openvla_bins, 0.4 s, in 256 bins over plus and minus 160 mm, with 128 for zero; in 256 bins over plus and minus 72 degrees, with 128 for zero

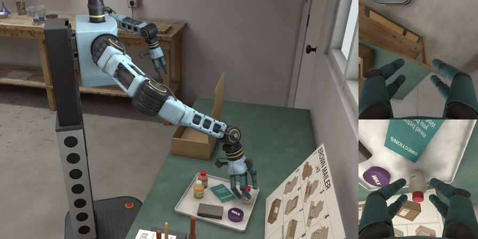R 242 253 1268, 34 91 24, 52 -39 76, 44, tips 19 -30 131, 19 30 131, -19 30 131, -19 -31 131. L -95 -261 1896, 25 84 49, -25 -43 87, 52, tips 19 34 131, 19 -34 131, -19 -34 131, -19 34 131. Base. Camera 1619, 1 -89 -46

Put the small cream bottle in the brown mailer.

128 132 130 128 128 128 102 128 128 128 128 128 128 128 128 128 128 128 128 128 128 128 128 128 128 120 128 128 128 128 128 128 128 128 128 128 128 128 128 128 128
